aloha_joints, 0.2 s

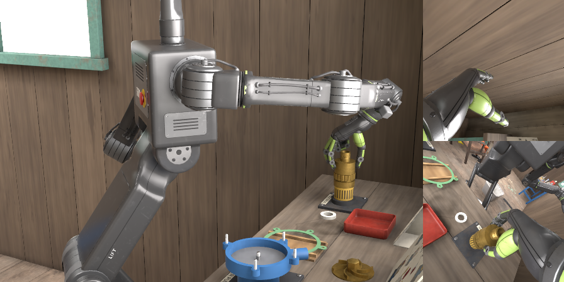R joints 86 19 -97 59 124 -98 -118, 478 -100 122, 1 2 -100, -93 37 0, 49, tips 15 15 124, 24 78 126, 6 79 125, -10 43 56, -22 42 51. L joints -27 14 70 124 96 -56 58, 299 482 265, 81 -58 11, -59 -77 25, 96, tips 15 12 123, 21 -106 124, 4 -106 125, -13 -107 122, -28 -104 102. Torso joints 432. Base. Camera -316 -1534 641, 26 93 -27, 96 -28 -2
[-0.474, 0.247, 1.216, 2.169, 1.676, -0.980, 1.006, 1.00, 0.015, 0.012, 0.123, 0.021, -0.106, 0.124, 0.004, -0.106, 0.125, -0.013, -0.107, 0.122, -0.028, -0.104, 0.102, 1.496, 0.328, -1.688, 1.037, 2.156, -1.703, -2.063, 0.51, 0.015, 0.015, 0.124, 0.024, 0.078, 0.126, 0.006, 0.079, 0.125, -0.010, 0.043, 0.056, -0.022, 0.042, 0.051, 0.432, 0.000, 0.000, 0.000]

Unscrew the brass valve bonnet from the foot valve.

[-0.473, 0.246, 1.216, 2.168, 1.678, -0.981, 1.004, 1.00, 0.015, 0.012, 0.123, 0.021, -0.106, 0.124, 0.004, -0.106, 0.125, -0.013, -0.107, 0.122, -0.028, -0.104, 0.102, 1.499, 0.299, -1.692, 1.015, 2.133, -1.748, -2.126, 0.35, 0.014, 0.038, 0.119, 0.022, 0.065, 0.124, 0.006, 0.067, 0.123, -0.011, 0.042, 0.057, -0.021, 0.041, 0.052, 0.432, 0.000, 0.000, 0.000]
